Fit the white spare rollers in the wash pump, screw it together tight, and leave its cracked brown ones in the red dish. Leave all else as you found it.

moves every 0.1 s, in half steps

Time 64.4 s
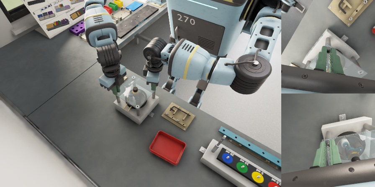C553 R467668378499600500558500581009e453589449 L511668382500600500480500402008e580610349

R500498500500410500500 L500498500500410500500
R500498500500392500500 L500498500500392500500e500504500
R500498500500388500500 L500498500500388500500
R500498500500388500500 L500498500500388500500
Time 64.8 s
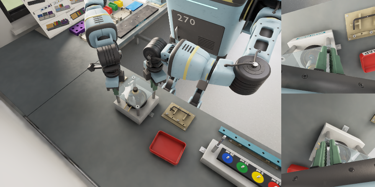C553 R467668378499600500487500599009e452591450 L511668383500600500553500415008e580612349

R500498500500386500500e498504501 L500498500501388502500e501508502
R500498500500386500500 L500498500501388502500
R500498500500388500500 L500498500500386500500
R500498500500388500500 L500498500502386499500e499508503
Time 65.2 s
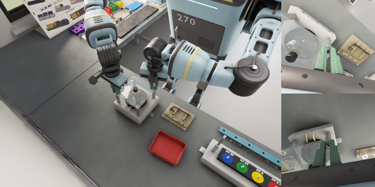C553 R467668378499600500416499555009e451593450 L511668383500600500599500485008e581614349

R500498500500388500500 L500498500500388500500
R500498500500388500500 L500498500500388500500
R500498500501388502500 L500498500500388500500
R500498500501388502500e502500499 L500498500500388500500e499510503
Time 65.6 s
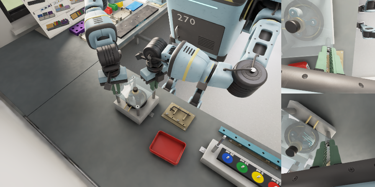C553 R467668378499600500404499473009e451595450 L511668383500600500576500564008e581617350

R500498500500386500500 L500498500500388500500
R500498500500386500500 L500498500500386500500
R500498500500388500500 L500498500500386500500
R500498500500388500500 L500498500501388502500e501512502
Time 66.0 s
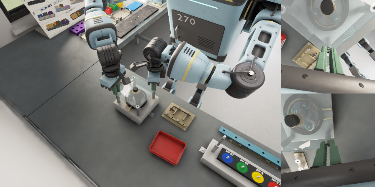C553 R467668378499600500458500409009e451596451 L511668383500600500501500600008e581620351

R500498500500386500500e501498497 L500498500501388502500
R500498500501386502500 L500498500500386500500
R500498500501388502500 L500498500502388499500
R500498500502388499500 L500498500500388500500
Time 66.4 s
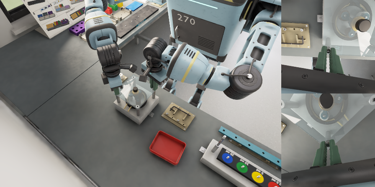C553 R467668378499600500541501409009e451597451 L511668383500600500425500566008e581624352

R500498500502388499500 L500498500500388500500e498516505
R500498500500388500500 L500498500500386500500
R500498500500388500500e500498500 L500498500500388500500
R500498500500390500500 L500498500500392500500
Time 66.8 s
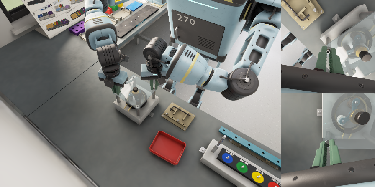C553 R467668378499600501596501471009e450598451 L511668383500600500401500487008e581628353

R500498500500424500500 L500498500500426500500
L500500500500470500500
hold
R500498500500500500500
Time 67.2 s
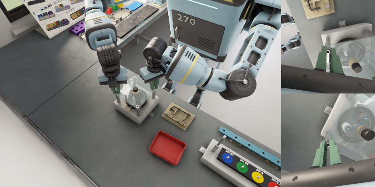C553 R467668378499600501600501504009e450598451 L511668383500600500411500455008e580631354

hold
R500498500500500500510 L500500500500500500510
R500498500500500500507 L500500500500500500508
R500500500500504500500 L500500500500504500500e500492496
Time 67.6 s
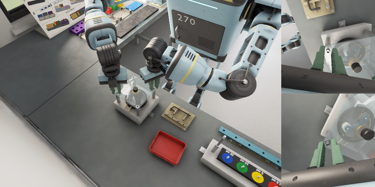C553 R467667378499600500600501504016e450598451 L511668383500600500411500455016e580631354

R500502500500538500500 L498500501500540500500e501452481
R500500500500582500500 L500500500500584500500e502434474
R500500500500606500500 L502498499500606500500
R501502502500612500500 L501500502500610500500
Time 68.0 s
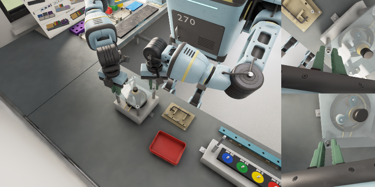C553 R467668378499600501583501445016e450598451 L511668383500600500401500517016e581621351

R500498500500612500500 L500498500500612500500e500480496
R500500500500612500500 L500500500500612500500
R500500500500614500500e502490499 L499500498500612500500
R500500500500612500500 L500502500500612500500
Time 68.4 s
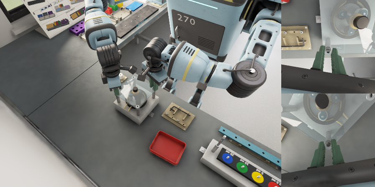C553 R467667378499600501513501401016e451597451 L511668383500600500448500585016e581617350

R499498498498612501500 L500498500500612500500
R500500500500614500500 L500500500500614500500e498484496
R500500500500612500500 L500500500500612500500
R500500500500612500500e502490499 L500500500500612500500
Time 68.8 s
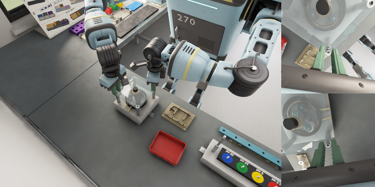C553 R467668378499600501433500425016e451596450 L511668383500600500530500595016e581615349

R500500500500612500500 L500498500500612500500
R500500500500612500500 L500498500500612500500
R500500500500614500500 L500500500500614500500e499486498
R500498500498612501500 L500500500500612500500
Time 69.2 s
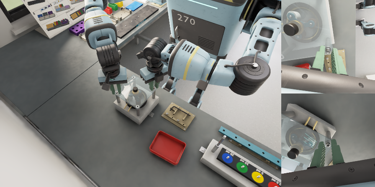C553 R467667378499600500400499502016e451594450 L511668382500600500592500539016e580612349

R500500500498612501500 L500500500498612501500
R500502500500612500500e503490496 L500500500500612500500
R500500500500612500500 L500500500500612500500
R500498500500614500500 L500500500500612500500e499488498
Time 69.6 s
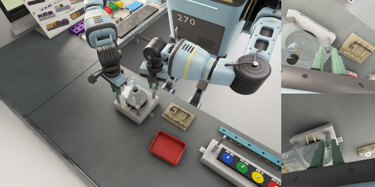C553 R467668378499600500436499577016e451592450 L511668383500600500590500457016e580611349

R500498500500614500500 L500500500500614500500
R500500500500612500500 L498500501500614500500
R500502500500612500500 L500500500500612500500e500490500
R500500500500612500500 L500500500500612500500
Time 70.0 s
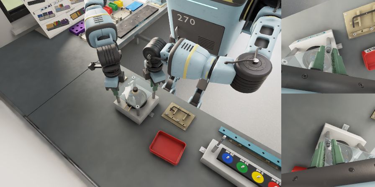C553 R467668378499600500516500599016e452591450 L511668383501600500526500403016e580608349

R502500499500612500484 L500500500500612500484
R500500500500582500500 L500502500501582502500
R500500500500536500500 L500500500501538502500
R500500500500508500500
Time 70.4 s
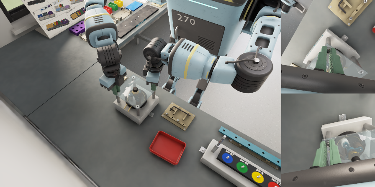C553 R467668378499600500560500580009e452590449 L511668383500600500477500403008e580608348

hold
R500500500500470500500e502494499 L500500500500468500500
R500500500500424500500 L500500500500424500500e498498501
R500500500500396500500 L500500500500396500500
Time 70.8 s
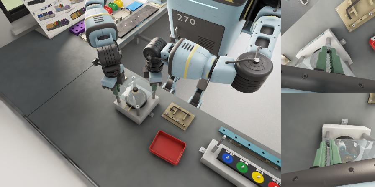C553 R467668378499600500527500596009e453590449 L511668383500600500515500401008e580608349

R500500500500388500500 L500500500500388500500
R500500500500388500500 L500500500500388500500
R500500500500388500500 L500500500500388500500e498502501
R500498500500388500500 L500500500500386500500
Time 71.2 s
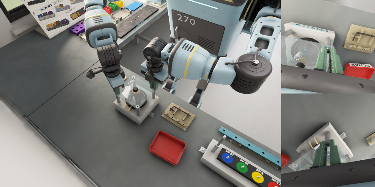C553 R467668378499600500445499583009e452592450 L511668382500600500584500446008e580609349

R500498500500388500500 L500500500502386499500
R500498500500386500500e500502500 L500500500502388499500
R500498500500386500500 L500500500500388500500
R500498500500388500500 L500500500500386500500
